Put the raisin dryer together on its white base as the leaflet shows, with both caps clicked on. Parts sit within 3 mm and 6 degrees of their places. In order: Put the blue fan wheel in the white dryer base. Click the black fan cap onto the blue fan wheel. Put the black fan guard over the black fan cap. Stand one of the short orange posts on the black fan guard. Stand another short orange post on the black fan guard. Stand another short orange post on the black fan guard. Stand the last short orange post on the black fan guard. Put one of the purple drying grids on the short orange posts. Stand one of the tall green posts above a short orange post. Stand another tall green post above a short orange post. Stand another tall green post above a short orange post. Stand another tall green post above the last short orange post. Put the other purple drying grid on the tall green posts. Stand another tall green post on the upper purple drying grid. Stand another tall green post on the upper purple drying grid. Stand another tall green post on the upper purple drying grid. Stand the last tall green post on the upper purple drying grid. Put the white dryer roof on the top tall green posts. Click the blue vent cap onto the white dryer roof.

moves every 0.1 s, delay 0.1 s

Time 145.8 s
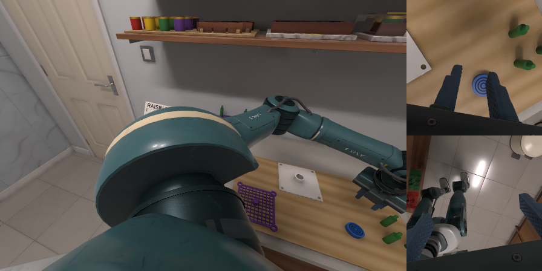C538 R575533167499600500523501403110e523491115 L627622313529594517548501412032e544555335 E577538

L529512464
L523510472500502500500
L516507481
L509503491500501499500
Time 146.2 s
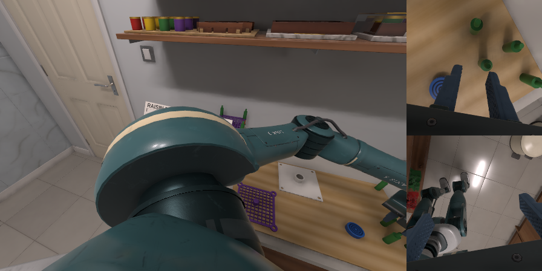C538 R575533167499600501523501403110e523491115 L639627299530594516545501411032e555559318 E577538

hold
hold
hold
hold
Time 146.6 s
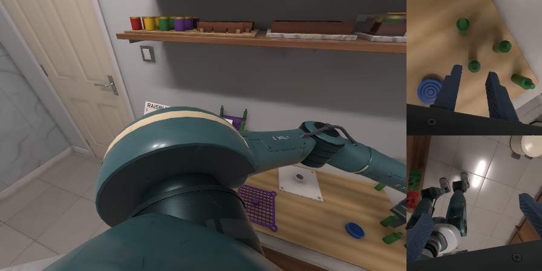C538 R575533167499600501523501403110e523491115 L642628296531594515544500410032e557560314 E577538

L503510502
L505520503
L506527503
L506527502
